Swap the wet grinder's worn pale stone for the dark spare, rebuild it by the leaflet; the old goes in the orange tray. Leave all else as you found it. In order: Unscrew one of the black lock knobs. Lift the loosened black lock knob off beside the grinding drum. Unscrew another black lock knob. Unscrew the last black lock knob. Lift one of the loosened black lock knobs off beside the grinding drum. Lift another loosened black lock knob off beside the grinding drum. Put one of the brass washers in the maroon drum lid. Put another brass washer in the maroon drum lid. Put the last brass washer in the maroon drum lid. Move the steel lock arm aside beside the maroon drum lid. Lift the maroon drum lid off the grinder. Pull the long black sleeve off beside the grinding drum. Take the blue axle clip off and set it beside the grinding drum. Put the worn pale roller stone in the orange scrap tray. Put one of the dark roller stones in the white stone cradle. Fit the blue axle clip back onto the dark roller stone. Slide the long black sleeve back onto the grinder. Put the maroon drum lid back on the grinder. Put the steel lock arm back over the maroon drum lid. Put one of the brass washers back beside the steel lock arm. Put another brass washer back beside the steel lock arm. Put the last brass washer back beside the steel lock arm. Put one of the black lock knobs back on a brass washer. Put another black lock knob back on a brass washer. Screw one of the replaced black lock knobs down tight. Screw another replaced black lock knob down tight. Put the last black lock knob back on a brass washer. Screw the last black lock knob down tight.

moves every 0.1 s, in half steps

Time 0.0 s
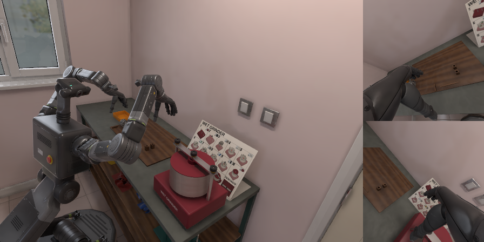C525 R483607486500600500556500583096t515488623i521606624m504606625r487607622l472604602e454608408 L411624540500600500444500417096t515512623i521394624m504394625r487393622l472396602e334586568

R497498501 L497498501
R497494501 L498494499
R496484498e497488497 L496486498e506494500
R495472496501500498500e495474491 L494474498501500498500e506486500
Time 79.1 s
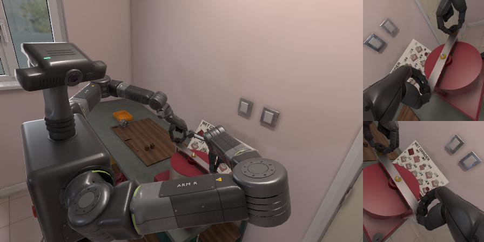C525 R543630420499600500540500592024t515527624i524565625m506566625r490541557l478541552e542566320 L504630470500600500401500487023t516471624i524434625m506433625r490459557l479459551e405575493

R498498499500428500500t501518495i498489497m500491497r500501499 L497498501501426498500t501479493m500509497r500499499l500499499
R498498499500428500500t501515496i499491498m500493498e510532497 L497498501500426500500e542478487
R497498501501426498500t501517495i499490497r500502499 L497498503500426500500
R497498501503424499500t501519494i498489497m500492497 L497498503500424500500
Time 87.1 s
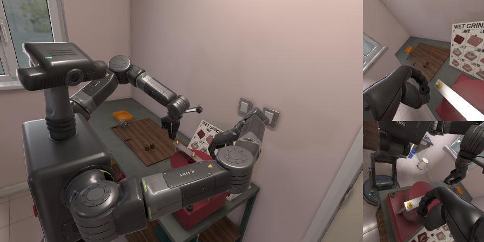C525 R550622426499600500405499532023t515527624i524565626m506566625r490543556l478542551e540582355 L496622464501600500523500403023t514472624i524436626m507433625r490457556l478459551e435548471

R549506539498586499500 L448506459499582502500t503478493m499511496e426502543
R548506541501586498500 L449508462500582500500t503476493i499511497
R540518534501572498500 L457520467500566500500m500511496
R529534525501556498500e508506481 L469538476500546500500
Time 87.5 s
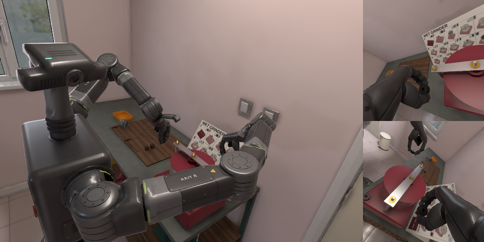C525 R561625435499600500440499580023t515527624i524565626m506566625r490543556l478542551e542582350 L486625456500600501465501406023t514472624i524436626m506433625r490457556l478459551e420549479

R516564513501532498500e507520488 L484568487498524499500
R507590503501512498500e507538494 L495592496t503484495i498508497m500509497
R503604499 L501600498
R499604497 L501602498t503482495e546556508
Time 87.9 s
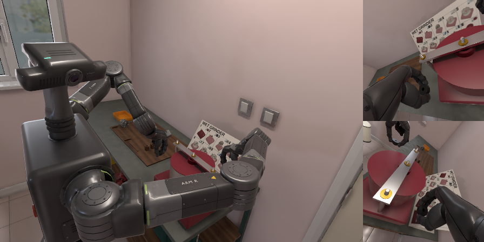C525 R563643437499600500453500588023t515527624i524565626m506566625r490543556l478542551e543590349 L484644454500600500455500411023t514473625i524436625m507433625r490457556l478459551e425559483

R496604498 L498602499t503480493i498510497m499510496e545564506
R494600498 L496598498t503477493i498511497m499511496e534580512
R496584498 L496582498e517586518
R496568498 L496566498e511576511
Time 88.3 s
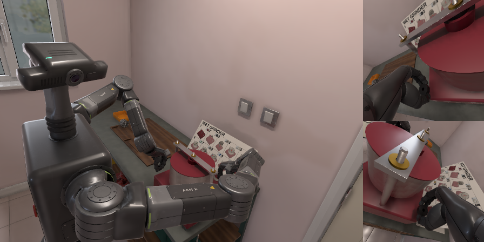C525 R563665436499600500453500588023t515527624i524565626m506566625r490543556l478542551e542601351 L484665454500600500455500411023t515472624i524435625m506433625r490457556l478459551e432576485

R496544498 L497542501t503480494i499510497m500510496e507548503
R496530498t501516495i499491497m500492497 L498528499t502488497i499506498m500506498e506524500
R498514499t500506499i500497499m500497499 L499512497t500496499i500502499m500502499e505512498
Rt500499500i500501500m500501500 Lt499500500i500499500m500499500
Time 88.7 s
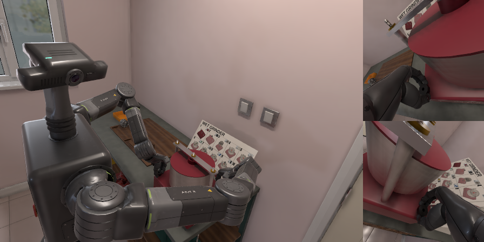C525 R563673437500600500453500588024t515527624i524565625m506566625r490543556l478542551e540606352 L484672454500600500456500410024t515473625i524435625m506433625r490457556l478459551e433583486

Rt500499500i500502500 L498498499t500501500i500499500m500499500
Rt500499500i499502500m500502500 Lt500501500i499498500m500498500
Rt500498500i500502500m500502500 Lt500502500i499498500m500498500
Rt500495500i500507500m500506500r500499501l500499501 Lt500506500i500494500m500494500r500501501l500501501
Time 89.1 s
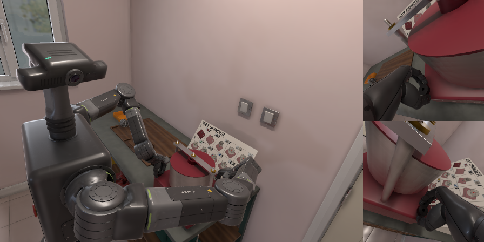C525 R563673437500600500453500588028t515525624i523567626m506569625r490543556l478542551e540606352 L484672454501600500455500410028t515475625i523433625m506430625r490457556l478459551e433583486

Rt500491500i500512500m500510500r500499502 Lt500509500i500491500m500492500r500503503l500501504
Rt500494500i500512499m500510499r500498506l500499504 Lt500507500m500494500r500502506l500501503
Ri500509499m501508499r500499504l501497505 Lm500498500r500501504l501501506
Ri500502500m501502500r500498504l501498506 Lr500500503
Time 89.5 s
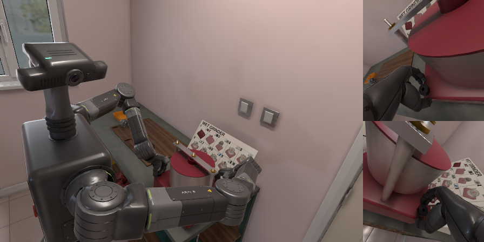C525 R563673437500600500453500588047t515518624i524579625m506579625r490541561l478540554e540606352 L484672454501600500456500410044t515483625i523424625m506423625r490460561l478460555e433583486

Ri500498500m500498500r500498503 Lr500500502l501501504
R499494497i500496501r500498503l500501503 L498496499r500500502l500500502
R499482497i500497500m500497500r500500502l500500502 L498484499r500500502
R498470499r500500502 L498470499r500500502l500500501
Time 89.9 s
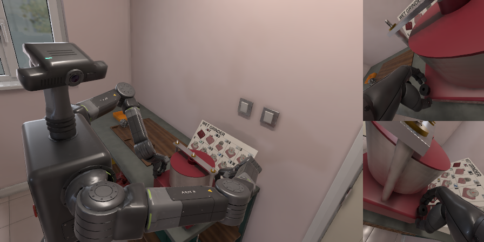C525 R563671437500600500453500588045t515517624i524577625m506577625r490539564l479539559e541605352 L484671454501600500455500410044t515483625i523424625m506424625r490460563l479461559e433582486

R496458498r500501501 L498460499r500500502
R496458498r500501501 L498458499r500500502
R499472497r500501501 L497472497
hold
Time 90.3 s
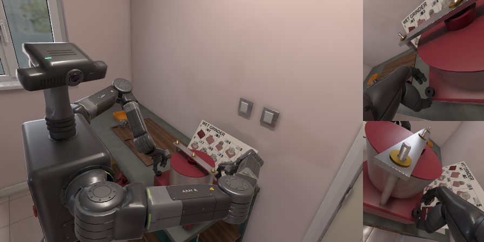C525 R563664437500600500453500588044t515517624i524576625m506576625r491540565l479539559e542601350 L484664454501600500455500410044t515483625i523424625m506424625r490460566l479461560e430578486

R498498499
hold
R498498499
L498498499
Li500499500
Lt500507501i498491502m499509497
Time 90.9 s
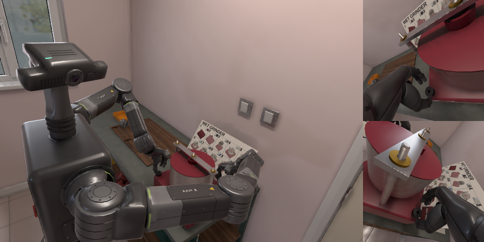C525 R563664437500600500453500588044t515517624i524576625m506576625r491540566l479539559e542601350 L484664454501600500455500410045t515483625i523423625m506424625r490460566l479461560e430578486

Lt500517501i495481501m499525480
Lt501525499i495475499m499532459
Lt501523497i494480496m500521460
Li496489497m501508473
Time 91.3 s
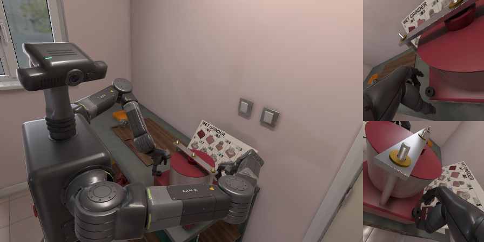C525 R563664437500600500453500588044t515517624i524576625m506576625r491540566l479539559e542601350 L484664454501600500456500410064t515506625i518398625m505456588r490460566l479461560e430578486

Lm501502489
Lm501501494
Lm500500496
hold
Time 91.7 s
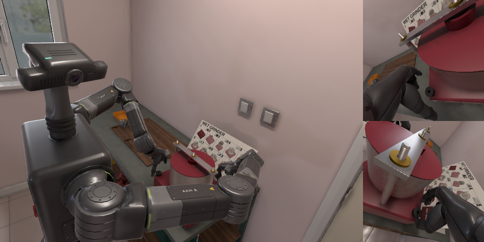C525 R563664437500600500453500588044t515517624i524576625m506576625r491540566l479539559e542601350 L484664454501600500456500410072t515513623i516394624m506457575r490460566l479461560e430578486

Rt500497501i499504501m500497499
Rt500489502i497513502m499484490 Lm500500499
Rt500479501i495522501m499470471
Rt500475499i494524498m500471460
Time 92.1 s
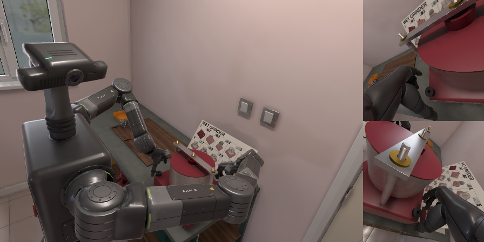C525 R563664437500600500453500588056t514502626i520595627m505552606r491540566l479539559e542601350 L484664454501600500456500410072t515513623i516394624m506457574r490460566l479461560e430578486

Rt500481497i494516496m501485465
Rm501496477
hold
Rt501499500
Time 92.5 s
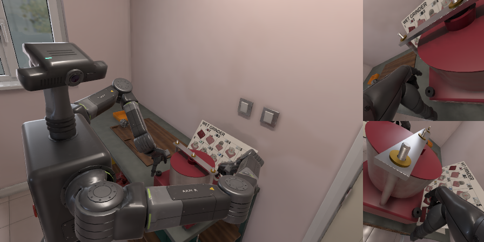C525 R563664437500600500453500588070t515488623i515602625m506544575r491540566l479539559e542601350 L484664454501600500456500410072t515513623i516394624m506457574r490460566l479461560e430578486

Rm500500498
Rt501503501i500501500 Lt500497501
R498482499t500510501i500495500 L498482499t499488502i499506502e500484496
R498458499t500511501i500489500 L498458499t500484501i500511502
R499434497t500512500i500488498e505462498 L498430499t500485497i500511501
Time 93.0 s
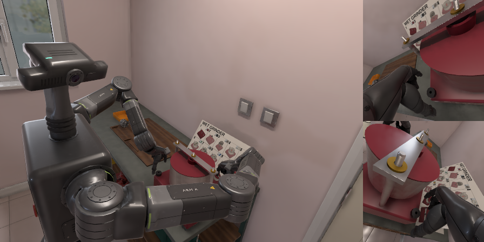C525 R563662437500600500453500588062t515494624i515598626m506544574r491540566l479539559e542599350 L484661454501600500456500410064t515506624i515397625m506457574r490460566l479461560e429574486

R497414497t500510496i500489491e505454493 L496408498t500489492i500512497
R496404498t500511490i501488483e502452494 L496400498t500489486i500510492
R498400499t500512483i501489485 L498398499t500490486i500512485
R497402497t500509486i501490491 L500404500t501489489i501511485
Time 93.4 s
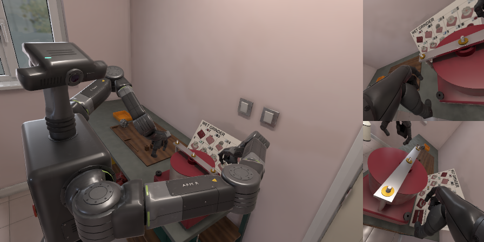C525 R563640437500600500453500588035t516511615i516579610m506544574r491540566l479539559e543589348 L484639454501600500456500410035t516487612i515417618m506457574r490460566l479461560e422562485

R493404495t501511491i501490498 L502412501t501488495i501510490e470454490
R483428484500510500500t501511497i500494500 L508436507502516501500t501492498i501510496
R464464468500528500500t501510499i500495500e511460427 L518470514502538501500t501496499i501506499
R449488455500540500500t500500499i501498499 L525488519500552500500t501500500i501505500
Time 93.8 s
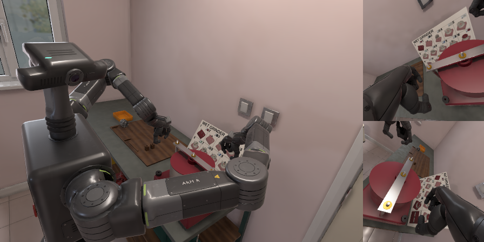C525 R559626433500600500462500592018t517524607i517570608m506544574r491540566l479539559e544579340 L486626456500600500444500417018t517476606i517429608m506457574r490460566l479461560e414557485

R438494446500546500500t499495500 L530494523500564500500t500501500i500503500
R430500443499550502500t500499500i500499500 L535498530500574500500i500503500e447536524
R441510454501540503500 L538500533500578500500t500499500i500501500e453534520
R460522471501526503500t501505500 L538502535499580497500t500501500e466532514
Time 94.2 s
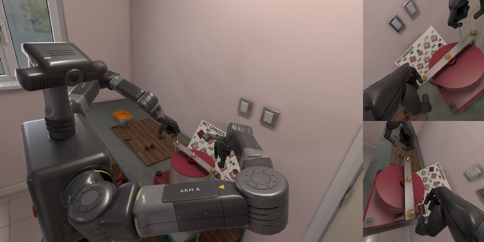C525 R546626422500600501495499600018t516523607i517568608m506544574r491540566l479539559e543571321 L494625462499600500409499458017t517477607i517432608m506457574r490460566l479461560e403564490

R478520485499514502500t500502499i500497499 L536502532499576497500t500499500i500501500e482532512
Rt500506498i501493497m500500498r499500498l500501498 L537500530499570497500t500494498i501506498m500500498r500500499l500500499
Rt500501500i500499500m500500501r499500500l500501500 L532504526499564497500t500498500i500501500m500500501r500500501l501500500
Ri500502501m500500501r500500501 L525516519501550498500t500498500i500499500m500500501
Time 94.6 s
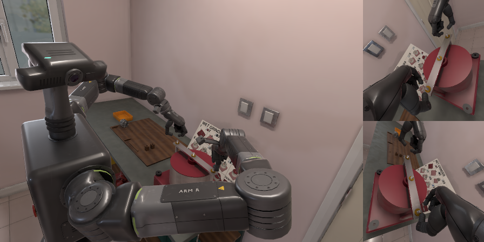C525 R544629420500600500501500600011t517527605i518564606m506544573r490540565l478539558e543570319 L502626469500600499400500510012t517473606i518435607m506457573r490460565l479461559e403571492

Rt500499501 L513522510501532498500t500501501r500500501
L505514504501514498500
hold
hold
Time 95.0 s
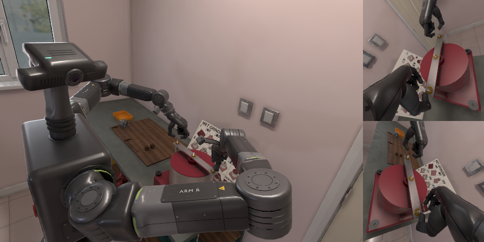C525 R544629420499600500501500600014t517526606i518567608m506544574r490540566l478540559e543570319 L504629471501600500403501524014t517474607i517432608m506457575r490460566l479461560e405574493

hold
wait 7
R499498497
hold
hold
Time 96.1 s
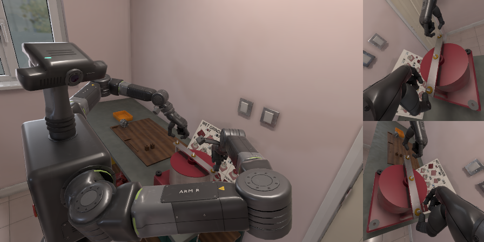C525 R544629420499600500501500600014t517526606i518567608m506544574r490540566l478540559e543570319 L504629471501600500403501524014t517474607i517432608m506457575r490460566l479461560e405574493

R499518497 L499518497501500503500
R501538498498500499500 L501538498
R501538498e503508508 L501536498e506510500
R500524500 L500524500e504502500
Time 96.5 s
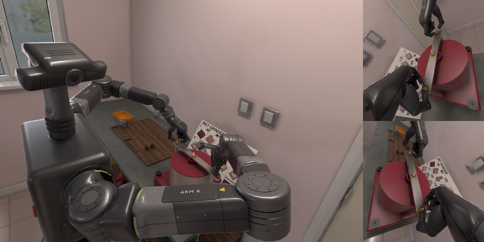C525 R544634420500600499501501600014t517526606i518567608m506544574r490540566l478540559e544572320 L505634471499600500403499524014t517474607i517432608m506457575r490460566l479461560e406576493

R498510499 L496510498e500500500
Le500500500
hold
Rt501503500i500498501 Lt501497500i500502501
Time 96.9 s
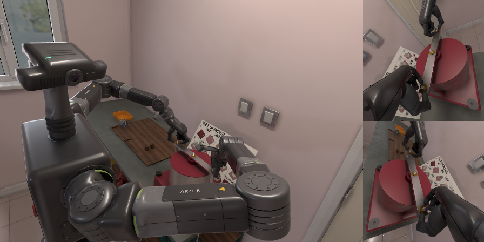C525 R544637420500600500501500600014t517526606i518567607m506544574r490540566l478540559e544572320 L504637471500600500403500524014t517474607i517433607m506457575r490460566l479461560e406576493

Rt501505500i500496501 Lt500495500i500504501
Li500504501
Ri500495500 Lt500497500i500505500
Rt500498500i500499500
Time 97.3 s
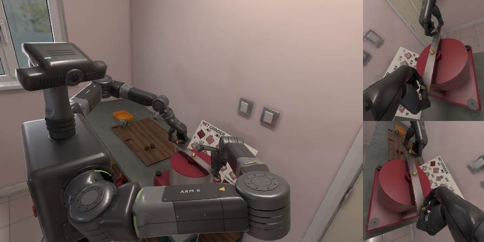C525 R544637420500600500501500600009t518530607i518564608m506544574r490540566l478540559e544572320 L504637471500600500403500524008t517470607i518436608m506457575r490460566l479461560e406576493

Rt500500499i500498499m500500498r500500498l501500499 Lt500499500i500501500
Rt500501499m500500497r500500497l501500497 Lt500501499i500502499m500500499r500500499
Rt500503499i500497499m500500497 Lt500499498i500503498m500500497r500500497l500500498
Rt500503499m500500497r500500497
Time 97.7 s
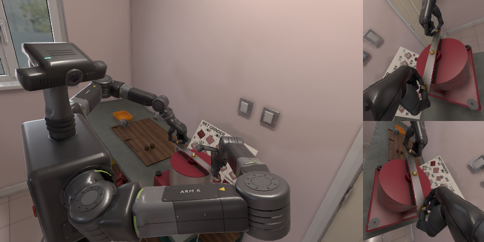C525 R544637420500600500501500600008t518530606i518562607m506544572r490540564l479540558e544572320 L504637471500600500403500524008t517470606i518437608m506457574r490460566l479461560e406576493

Ri500496499m500500497r500500497l500500498 Lt501497499i501504499m500500497r500500497l500500497
Rm500500497l500500498 Lm500500497r500500497
Rm500500497r500500497l500500498 Lm500500497r500500497l500500498
Rm500500497l500501498 Lt500498499m500500497r500500497l500500498
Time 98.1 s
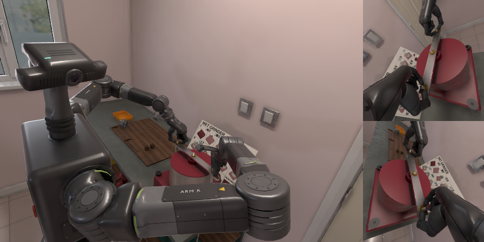C525 R544637420500600500501500600007t518531606i518562607m506544568r491540561l479540555e544572320 L504637471500600500403500524007t518469606i518438608m506457569r490460562l479461556e406576493

R496500498 Lm500500497r500500497l500499498
R496494498m500500497r499501498l500501498 L499494497
R498486499 L499486497m500500497r500499498l500499498
R498480499 L498478499
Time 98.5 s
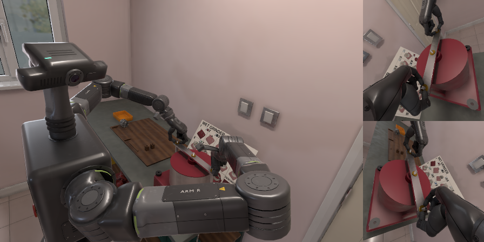C525 R544636420500600499501501600007t518531606i518562607m506544565r490541558l478541553e544572320 L505636471499600500403499524007t518469606i518438608m506457566r491460559l479460554e406576493

R498476499m500501500r500502499 L498474499
R496472498t500502499i501497499 L499474497t500497499i501505498m500499499r499499499l500499499
R497470501501502498500m500500502r500501501l500500501 L502472496
R500474522501506498500 L520476493500494500500
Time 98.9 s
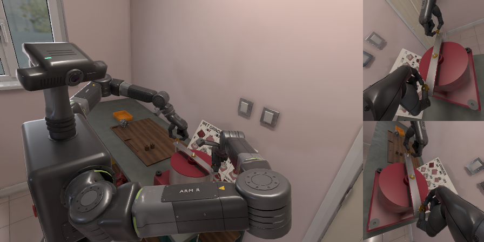C525 R544630420500600500501500600007t518531606i518562608m506545565r490542558l478541552e543570319 L505630471500600500403500524007t518469607i518438608m506456564r490459558l478459552e406574493

R501482546500512500500 L545482490500488500500
R504492575500518500500e494480578 L573492486500482500500
R506504591500522500500e489482595 L589502483500478500500
R503528581500520500500e490500589 L580528483500480500500
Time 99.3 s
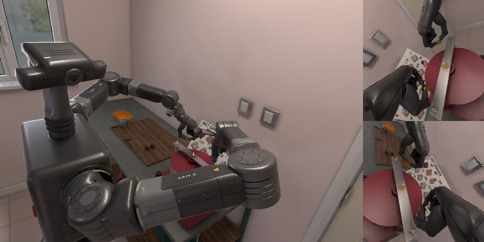C525 R545629432500600499511501599007t518531606i518562608m506544566r490542559l478541553e542567334 L517628468499600500401499514007t518469607i519438608m506456564r490459557l478458552e420571489

R502552559501516498500i500496498e492514568 L557552487501484498500
R499562530t499503499i500495498e498522542 L528562490
R497558507t500503499m500500499r500500499e502526520 L507558494
R497542497l501500499e503520508 L496542498
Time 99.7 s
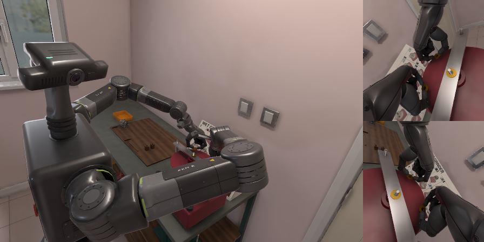C525 R546641444500600499520501598007t518531607i518562608m506544566r490542559l478541553e541570345 L528641466499600500400499504007t518469607i519438608m506456564r490459557l478458552e429575486

R498526495502502501500t500503499i501496499 L496526498i500504499r500499500
R499510497t500501499i500499499l500501500 L498510499t500499500i500501500
R499502497500502500500t500499500i500501500m500500501r500500501l500500501 L498502499500502500500t500501500i500499500r500501500
Ri500502500 L498500499t500502500i500498500r500501500
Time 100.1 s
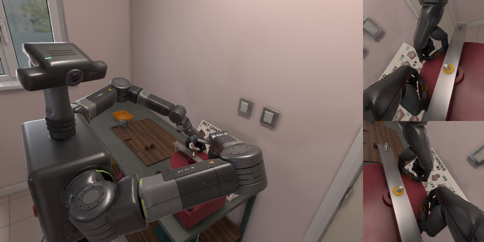C525 R545645443500600500522500598007t518531606i518562608m506544565r490542558l478541553e541572345 L527645466500600500400500505007t518469607i518438608m506456564r490458558l478458552e430577487

Rt500497500i500502500 Lt500503500i500497500
Rt500497500i500503500 Lt500503500i500497500
Rt499494500i499506500m500500501r500500501l500500501 Lt499504500i499494500m500500502r500500501l500501501
Ri499507500m500500504r500500502 Li499494500m500501505r500501504l500502504
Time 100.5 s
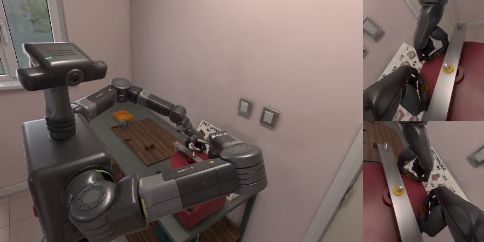C525 R545645443500600500522500598012t518527606i518565607m506544566r490542559l478541554e541572345 L527645466500600500400500505013t518473607i518435608m506456564r490459558l478459552e430577487

R498498499t500498500i499505501m500500506l500500503 Li498494500m500500506l500501503
R498486499i499503501r500500502l500500502 L499486497m500500506l500500503
R498468499t500499500m500500504r500498506l501498505 L499470497m500500505r500500502l500500503
R498442499t500503499i501497499m500500501r500498504l501498503 L498446499i500501500r500500502l501500502e495474496
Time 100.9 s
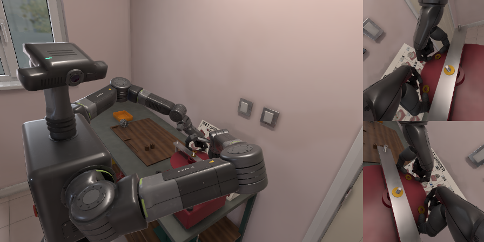C525 R545642443500600500522500598017t517525606i517570608m506544573r490541562l478540557e541571344 L528642466500600500400500505017t517475607i517429608m506456572r490460562l478460556e429576487

R498420499t500501500i500499500m500500501 L496424498i500502500m500500502r500500502e493466495
R479422498500490500500i500499500m500500501r500500501l500500501 L486416503500498500500m500500501r500500502l501500501e481464499
R452440502500474500500t500503499i500497499m500500499r500500499l500500499 L472420510500496500500r500500502e469464502
R429466505500460500500m500500497r500500497l501500497 L447444524500494500500r500500502
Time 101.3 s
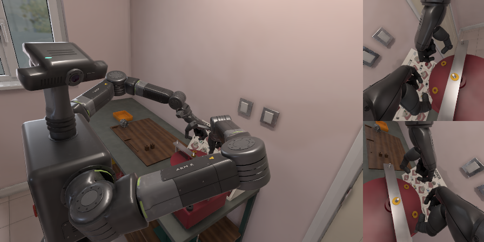C525 R541627444500600500513500599014t517527606i517568607m506544574r490540565l479539559e540565342 L525626467500600500400500504016t517475607i517431608m506456574r490460564l479460558e425568486

R412488509500452500500t500499500i500499500m500500501r500500501l500500501 L425470536500492500500r500500502l500501501
R422510507500458500500t500498501i500501501 L411488543500490500500
R446522504500470500500r500500502l500500502 L409492543500488500500
R474520500500484500500r500500501e500512511 L412492542499488502500e415504513
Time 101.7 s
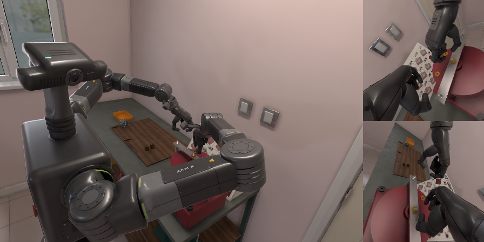C525 R526628445501600500483500599014t517526606i517567608m506544574r490540566l478539560e541570345 L507622476501600500400501496016t517475607i517431608m506456574r490460566l478461559e406568491

R490508498 L412490540501490503500e413506507
L413490538500490500500e412512503
L415492539500490500500
L426492532499490502500
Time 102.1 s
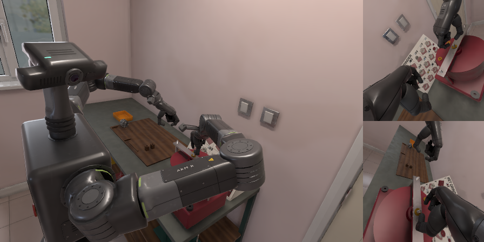C525 R524629445501600500481500598014t517526606i517567608m506544574r490540566l479539560e540569346 L490620485501600500401501489016t517475607i517431608m506456574r490460566l478461559e385570492

L442492526499492502500
L463496515
hold
hold
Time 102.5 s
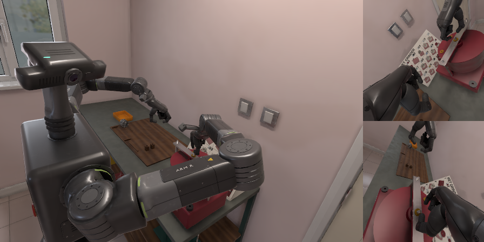C525 R524629446501600500481500598014t517526606i517567608m506544574r490540566l479539560e540570346 L479619490500600500401500484016t517475607i517431608m506456574r490460566l478461559e377574491

L502496496
hold
R499498497
hold
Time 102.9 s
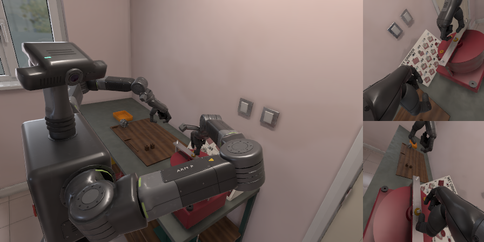C525 R525629445501600500481500598014t517526606i517567608m506544574r490540566l479539560e540570346 L479619490500600500401500485016t517475607i517431608m506456574r490460566l478461559e377573491

L500496496
L502496496
hold
hold
hold
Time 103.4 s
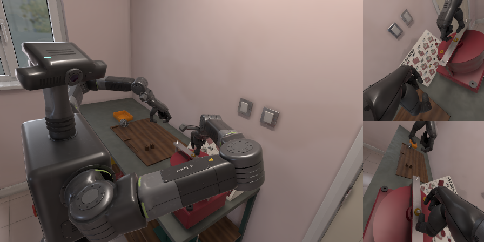C525 R525629445501600500481500598014t517526606i517567608m506544574r490540566l479539560e541570346 L479619490500600500401500485016t517475607i517431608m506456574r490460566l478461559e377573491

R500518496
R500536496501500503500
R500536496
R502524496
